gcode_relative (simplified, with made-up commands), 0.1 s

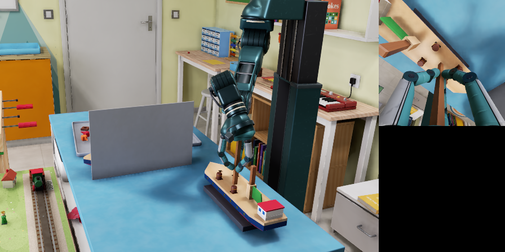R 314 521 119, 1 1 -100, 44 -90 -1, 7, tips 0 -14 151, 8 4 149, -12 7 151. Base. Camera 690 1545 624, -21 -92 -34, -98 21 3

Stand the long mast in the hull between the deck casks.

G91 G1 X0.0 Y0.0 Z-2.8 A0.0 B0.0 C0.0 S0.0
